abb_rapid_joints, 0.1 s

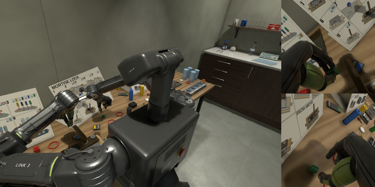R joints 99 13 -113 80 76 -97 135, 549 -120 76, 1 0 -100, 36 -93 0, 20, tips 15 22 124, 15 71 126, 7 43 74, -10 41 66, -21 39 59. L joints 77 43 -66 125 54 -97 71, 458 137 164, 0 -1 -100, -100 1 0, 9, tips 15 -34 124, 24 -58 125, 5 -58 125, -10 -43 56, -22 -41 51. Torso joints 360. Base. Camera -202 328 703, 59 -64 -50, -71 -71 7
T_ROB_R: MoveAbsJ [99.0,12.5,-112.5,79.7,75.7,-97.4,134.9], vmax, fine, tool0;
T_ROB_R: g_MoveTo 20.1;
T_ROB_R: Set_thumb [14.8,22.3,124.0];
T_ROB_R: Set_index [15.0,71.3,125.7];
T_ROB_R: Set_middle [6.7,43.5,74.2];
T_ROB_R: Set_ring [-10.0,40.5,65.9];
T_ROB_R: Set_little [-21.1,38.9,59.5];
T_ROB_L: MoveAbsJ [76.8,43.4,-65.9,124.6,53.7,-97.2,70.7], vmax, fine, tool0;
T_ROB_L: g_MoveTo 8.7;
T_ROB_L: Set_thumb [14.9,-34.2,124.2];
T_ROB_L: Set_index [24.1,-57.6,125.3];
T_ROB_L: Set_middle [5.4,-58.4,125.0];
T_ROB_L: Set_ring [-10.3,-42.8,56.2];
T_ROB_L: Set_little [-21.9,-41.4,51.3];
Set_torso [360.5];
Set_base [0.0,0.0,0.0];

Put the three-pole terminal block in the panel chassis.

T_ROB_R: MoveAbsJ [97.4,11.7,-112.9,78.4,74.8,-96.6,135.0], vmax, fine, tool0;
T_ROB_R: g_MoveTo 20.0;
T_ROB_R: Set_thumb [14.7,22.4,124.0];
T_ROB_R: Set_index [14.9,71.9,125.7];
T_ROB_R: Set_middle [6.6,43.8,74.2];
T_ROB_R: Set_ring [-10.0,40.8,65.8];
T_ROB_R: Set_little [-20.8,38.8,59.5];
T_ROB_L: MoveAbsJ [76.8,43.3,-65.9,124.5,53.7,-97.2,70.7], vmax, fine, tool0;
T_ROB_L: g_MoveTo 0.0;
T_ROB_L: Set_thumb [18.0,-53.8,117.2];
T_ROB_L: Set_index [21.9,-46.8,121.3];
T_ROB_L: Set_middle [5.2,-51.0,121.7];
T_ROB_L: Set_ring [-10.6,-42.3,55.7];
T_ROB_L: Set_little [-21.1,-40.5,52.0];
Set_base [-0.1,-0.1,0.0];
